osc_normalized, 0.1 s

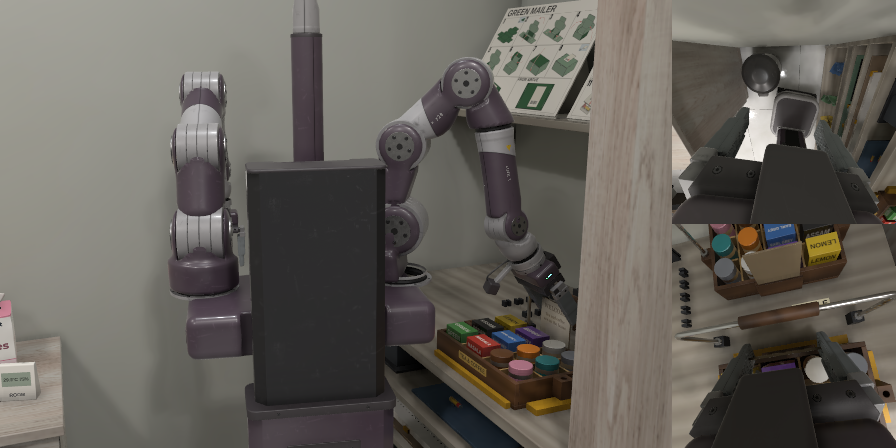R 5 -501 117, 11 -56 -82, -98 -20 0, 89. L 430 162 133, 0 0 -100, 0 -100 0, 94. Base. Camera -1274 142 605, 96 -15 -22, -16 -99 -1

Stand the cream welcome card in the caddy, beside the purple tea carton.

[-0.002, -0.004, -0.015, 0.000, 0.000, 0.000, -0.84, 0.000, 0.000, 0.000, 0.000, 0.000, 0.000, -1.00, 0.000, 0.000, 0.000]
